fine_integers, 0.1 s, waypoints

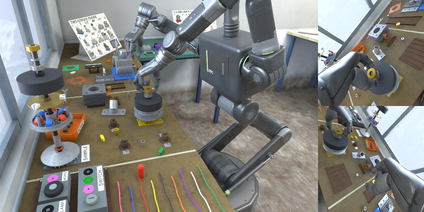R 393 -283 205, 0 1 -100, 91 42 0, 11, tips 15 28 124, 15 65 125, 6 43 74, -10 40 66, -21 39 59. L 438 -28 144, 0 1 -100, -85 53 1, 39, tips 15 -19 125, 24 -73 125, 6 -74 125, -10 -41 66, -21 -39 60. Base. Camera 779 758 555, -39 -78 -50, -90 44 1
39269,-28346,20472,-16905,-26458,-100,1087,1496,2833,12416,1516,6527,12539,630,4313,7441,-1002,3984,6578,-2105,3868,5936,43792,-2783,14418,-15286,27423,132,3901,1502,-1946,12461,2397,-7336,12536,591,-7359,12514,-981,-4071,6571,-2148,-3871,5978,0,0,0

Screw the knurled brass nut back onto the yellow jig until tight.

39363,-28144,20512,-17070,-26376,-57,1123,1505,2811,12419,1596,6440,12530,624,4308,7445,-1008,3990,6595,-2073,3870,5934,43954,-2639,14383,-21460,22985,2,3922,1518,-1900,12462,2397,-7256,12534,588,-7381,12510,-984,-4070,6526,-2127,-3868,5988,66,25,1
